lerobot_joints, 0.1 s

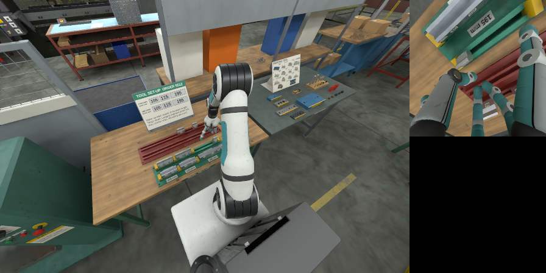R joints 23 38 104 1 38 -23, 550 -208 117, 2 0 -100, 100 -1 2, 15, tips 0 -16 146, 101 -33 138, 9 13 146, -9 13 146, -102 -33 138. Torso joints 806. Camera 7 149 877, 54 -30 -79, -49 -87 0
{"j1.pos": 23.2, "j2.pos": 37.6, "j3.pos": 103.9, "j4.pos": 0.7, "j5.pos": 37.7, "j6.pos": -22.9, "grip.pos": 10, "thumb_x.pos": 0.0, "thumb_y.pos": -15.9, "thumb_z.pos": 146.1, "index_x.pos": 101.3, "index_y.pos": -33.1, "index_z.pos": 138.4, "middle_x.pos": 8.9, "middle_y.pos": 12.7, "middle_z.pos": 146.2, "ring_x.pos": -9.0, "ring_y.pos": 12.6, "ring_z.pos": 146.4, "little_x.pos": -102.3, "little_y.pos": -33.1, "little_z.pos": 138.3, "t1.pos": 805.8}

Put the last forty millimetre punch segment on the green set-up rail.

{"j1.pos": 19.8, "j2.pos": 42.0, "j3.pos": 95.5, "j4.pos": 0.7, "j5.pos": 41.9, "j6.pos": -19.6, "grip.pos": 11, "thumb_x.pos": 0.0, "thumb_y.pos": -16.8, "thumb_z.pos": 146.4, "index_x.pos": 111.3, "index_y.pos": -36.1, "index_z.pos": 130.4, "middle_x.pos": 9.2, "middle_y.pos": 12.8, "middle_z.pos": 146.4, "ring_x.pos": -9.5, "ring_y.pos": 13.9, "ring_z.pos": 146.9, "little_x.pos": -108.4, "little_y.pos": -35.4, "little_z.pos": 133.8, "t1.pos": 805.7}
